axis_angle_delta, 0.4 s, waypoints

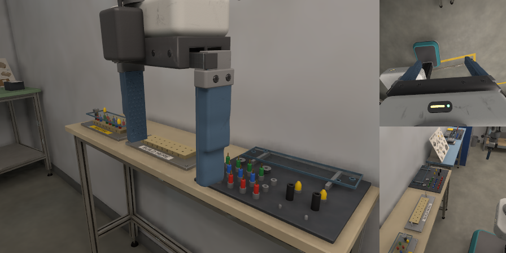R 360 -319 285, 0 0 -100, 0 -100 0, 110. Base. Camera 239 -515 373, 58 76 -29, 80 -61 -1

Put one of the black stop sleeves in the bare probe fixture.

position: 0.2 0.0 -0.1; rotation: 0.09 1.00 0.03 0.1
base: 5.9 0.0 0.0
